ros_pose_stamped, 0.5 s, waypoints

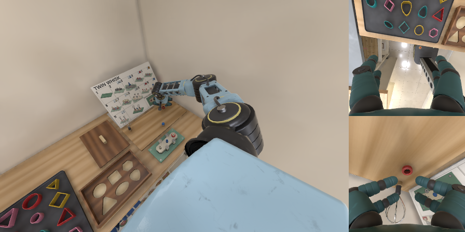R 522 -555 47, 19 -35 -92, 88 48 0, 29, tips 19 -23 109, 19 22 109, -19 23 109, -19 -22 109. L 328 363 289, 0 0 -100, 0 -100 0, 112, tips 19 66 131, 19 -66 131, -19 -66 131, -19 66 131. Base. Head -56 51. Camera 97 -64 688, 35 -53 -77, -83 -56 0
right_pose: {position: {x: 0.5223, y: -0.5546, z: 0.0468}, orientation: {x: 0.497, y: 0.843, z: -0.106, w: 0.176}}
right_gripper: {position: 0.0285}
right_thumb: {thumb_x: 0.0186, thumb_y: -0.0227, thumb_z: 0.1093}
right_index: {index_x: 0.0186, index_y: 0.0220, index_z: 0.1092}
right_middle: {middle_x: -0.0186, middle_y: 0.0226, middle_z: 0.1089}
right_ring: {ring_x: -0.0186, ring_y: -0.0223, ring_z: 0.1090}
left_pose: {position: {x: 0.3281, y: 0.3631, z: 0.2886}, orientation: {x: 1.000, y: 0.000, z: -0.001, w: 0.000}}
left_gripper: {position: 0.1117}
left_thumb: {thumb_x: 0.0186, thumb_y: 0.0661, thumb_z: 0.1310}
left_index: {index_x: 0.0186, index_y: -0.0661, index_z: 0.1310}
left_middle: {middle_x: -0.0186, middle_y: -0.0661, middle_z: 0.1310}
left_ring: {ring_x: -0.0186, ring_y: 0.0661, ring_z: 0.1310}
base: {forward: 0.0000, left: 0.0000, turn_left: 0.000}
head: {pan: -0.982, tilt: 0.882}

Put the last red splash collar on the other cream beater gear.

right_pose: {position: {x: 0.5320, y: -0.5687, z: 0.0151}, orientation: {x: 0.500, y: 0.841, z: -0.109, w: 0.179}}
right_thumb: {thumb_x: 0.0186, thumb_y: -0.0226, thumb_z: 0.1094}
right_index: {index_x: 0.0186, index_y: 0.0220, index_z: 0.1093}
right_middle: {middle_x: -0.0186, middle_y: 0.0226, middle_z: 0.1088}
right_ring: {ring_x: -0.0186, ring_y: -0.0224, ring_z: 0.1089}
left_pose: {position: {x: 0.3278, y: 0.3630, z: 0.2887}, orientation: {x: 1.000, y: 0.000, z: 0.000, w: 0.001}}
base: {forward: -0.0001, left: 0.0000, turn_left: 0.000}
